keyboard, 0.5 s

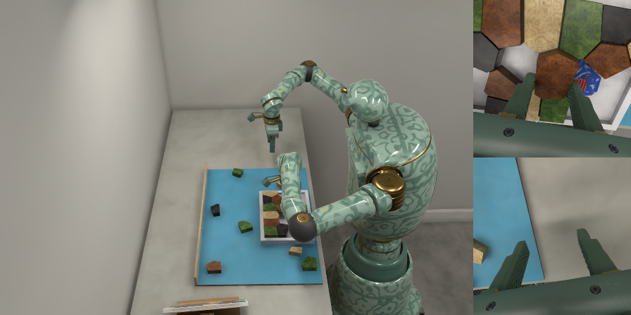R 98 1274 1694, 0 100 0, -6 0 100, 61. L 142 1311 1354, 0 100 0, 9 0 100, 42. Base. Camera 1379, -2 62 78, 100 4 0

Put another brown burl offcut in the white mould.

L> a1 f15 w1 x3
